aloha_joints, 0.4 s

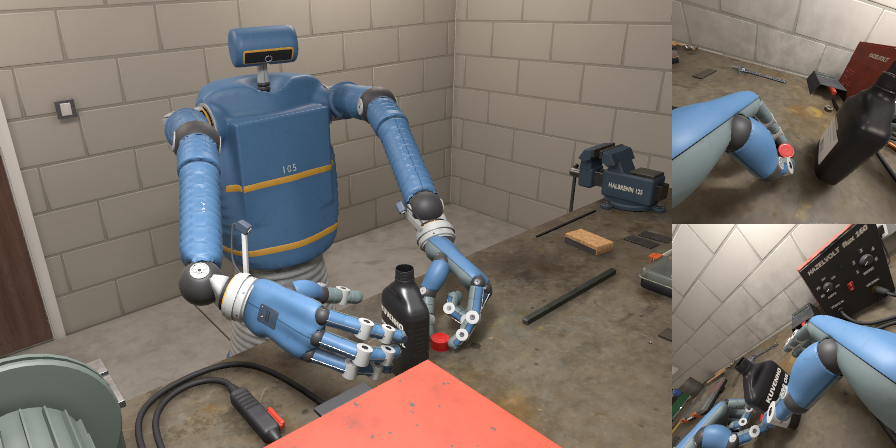R joints 103 16 -17 42 -78 60 144, 1002 -360 1043, 22 91 -34, 97 -24 0, 142, tips 26 -9 198, 37 159 200, 7 159 200, -22 160 194. L joints 104 -20 8 42 -7 -5 63, 999 -170 924, 24 -65 -72, -94 -34 0, 16, tips 26 -46 197, 28 -105 199, 11 -69 104, -19 -67 92. Torso joints 227. Camera 1693 -902 1594, -76 53 -38, 59 81 -5
[1.813, -0.355, 0.135, 0.740, -0.127, -0.090, 1.091, 0.10, 0.026, -0.046, 0.197, 0.028, -0.105, 0.199, 0.011, -0.069, 0.104, -0.019, -0.067, 0.092, 1.803, 0.280, -0.299, 0.727, -1.359, 1.049, 2.508, 0.93, 0.026, -0.009, 0.198, 0.037, 0.159, 0.200, 0.007, 0.159, 0.200, -0.022, 0.160, 0.194, 0.227]

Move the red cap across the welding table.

[1.883, -0.325, 0.166, 0.865, -0.132, -0.034, 1.076, 0.01, 0.027, -0.056, 0.195, 0.029, -0.095, 0.197, 0.011, -0.071, 0.101, -0.018, -0.068, 0.091, 1.806, 0.280, -0.299, 0.732, -1.358, 1.049, 2.505, 0.93, 0.026, -0.009, 0.198, 0.037, 0.159, 0.200, 0.007, 0.159, 0.200, -0.022, 0.159, 0.194, 0.227]
